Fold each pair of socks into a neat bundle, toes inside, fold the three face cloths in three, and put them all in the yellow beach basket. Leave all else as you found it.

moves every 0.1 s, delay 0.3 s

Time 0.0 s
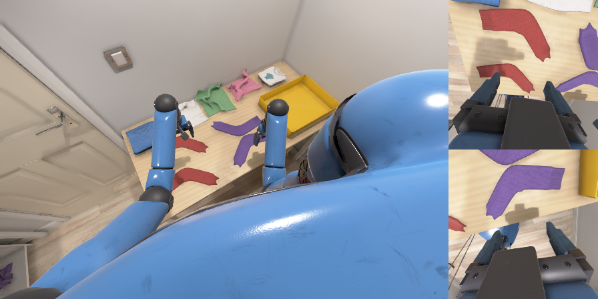C563 R545681356500600500590500544094e539648280 L446670350500600500590500544094e443633274

hold
R500502500 L500502500
R500509500e500509500 L500509500e500509500
R500517500e500518500 L500517500e500518500
R500523500e500522499 L500523500e500522499
R500524500e500521499 L500524500e500521499
R500523500e500520499 L500523500e500521499
R500520500e500520500 L500520500e500520500
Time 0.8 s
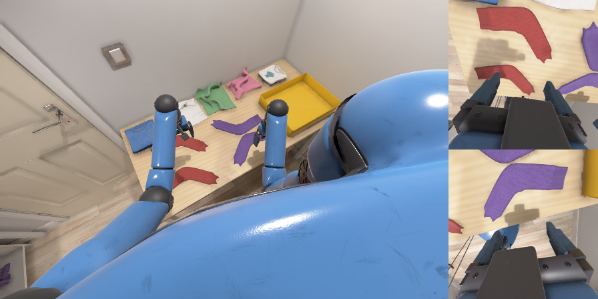C563 R545682356500600500590500544094e539646280 L446671350500600500590500544094e443632273

R500517499e500520500 L500517499e500520500
R500510499e500518502 L500510499e500517501
R500503500 L500503500
hold
hold
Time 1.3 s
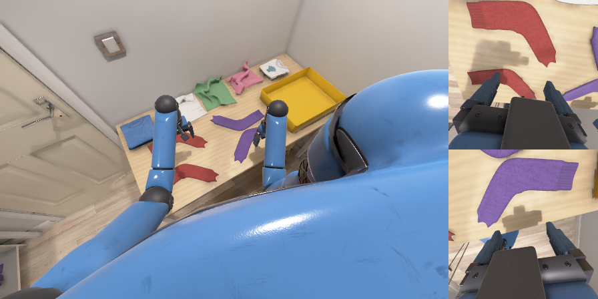C563 R545681356500600500590500544094e539648280 L446670350500600500590500544094e443633273

hold
hold
R490500501500502500461 L494502501500500500461
R479501503500505500500 L488504502500499500500
R471501505500507500500 L484505502
R466501505500508500500 L482506502500499500500
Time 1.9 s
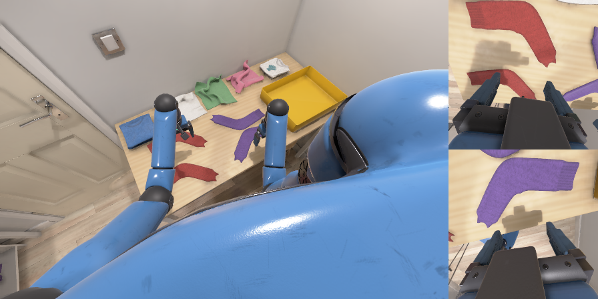C563 R544681356500600500590500544094e539647281 L445670350500600500590500544094e443633274

R461501505500509500500 L479507503500498500500
R458502506500510501500 L477508504
R456502507500511501500 L476509504500498500500
R454502507500512500500 L475510504
R452503507500512500500 L474511504500499500500
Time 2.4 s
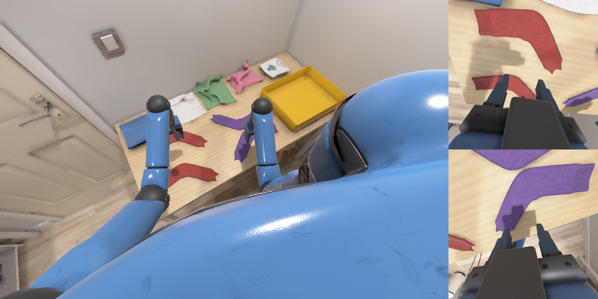C563 R524682359500600500596500528055e536647284 L434674352500600500589500546055e439632275

R451503507500512501500 L474511504501498500500
R451503507500512501500 L474511505501498501500
R453504507500512501500 L475511505500498501500
R455504506500511501500 L476511504
R458504506501510501500 L478512504500499500500
